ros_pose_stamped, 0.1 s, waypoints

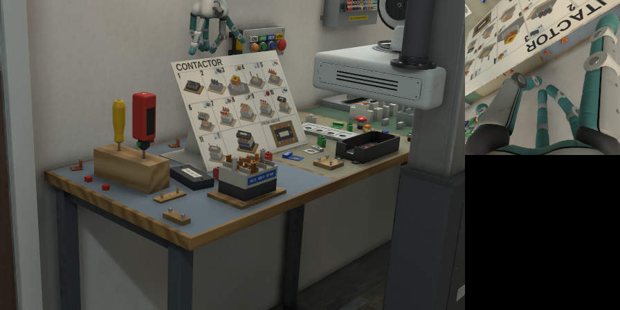R 635 66 284, 8 -4 -100, 99 7 8, 14, tips 0 -15 146, 108 -35 134, 8 12 146, -9 12 147, -111 -36 131. Base. Camera -649 1371 548, 64 -71 -30, -73 -68 4
pose: {position: {x: 0.6351, y: 0.0655, z: 0.2840}, orientation: {x: 0.680, y: 0.731, z: 0.012, w: 0.046}}
gripper: {position: 0.0136}
thumb: {thumb_x: 0.0000, thumb_y: -0.0147, thumb_z: 0.1464}
index: {index_x: 0.1081, index_y: -0.0350, index_z: 0.1335}
middle: {middle_x: 0.0084, middle_y: 0.0120, middle_z: 0.1464}
ring: {ring_x: -0.0089, ring_y: 0.0122, ring_z: 0.1470}
little: {little_x: -0.1112, little_y: -0.0363, little_z: 0.1307}
base: {forward: 0.0000, left: 0.0000, turn_left: 0.000}

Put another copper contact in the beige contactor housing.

pose: {position: {x: 0.6540, y: 0.0430, z: 0.2602}, orientation: {x: 0.731, y: 0.682, z: 0.018, w: 0.030}}
gripper: {position: 0.0141}
thumb: {thumb_x: 0.0000, thumb_y: -0.0154, thumb_z: 0.1470}
index: {index_x: 0.1121, index_y: -0.0362, index_z: 0.1295}
middle: {middle_x: 0.0082, middle_y: 0.0120, middle_z: 0.1464}
ring: {ring_x: -0.0087, ring_y: 0.0121, ring_z: 0.1470}
little: {little_x: -0.1134, little_y: -0.0369, little_z: 0.1284}
